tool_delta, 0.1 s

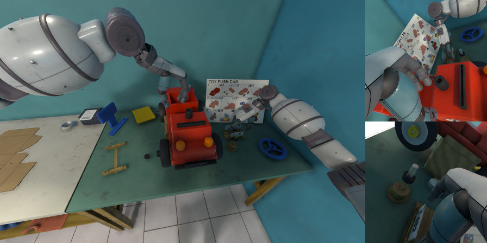R 351 541 539, 0 100 0, -99 0 -14, 65, tips 22 0 153, 22 116 154, 9 54 93. L -33 254 414, 0 100 0, -78 0 -63, 47, tips 21 -24 153, 34 -91 154, 9 -92 154. Base. Head -9 41. Camera 1413, 0 66 75, 100 0 0

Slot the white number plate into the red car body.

R501501520t500499500i500501500m500500500 L500500500500500500501t500500500i500500500m500500500 B500500500 E499500
